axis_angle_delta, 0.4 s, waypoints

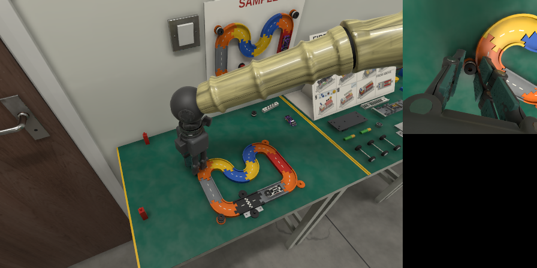R 666 99 30, -1 0 -100, -89 -45 1, 26. Base. Camera 260 127 583, 69 -9 -72, -18 -98 -5

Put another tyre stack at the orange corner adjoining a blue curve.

position: 0.7 0.1 1.9; rotation: 0.28 -0.43 -0.86 0.6
base: 0.0 0.0 0.0
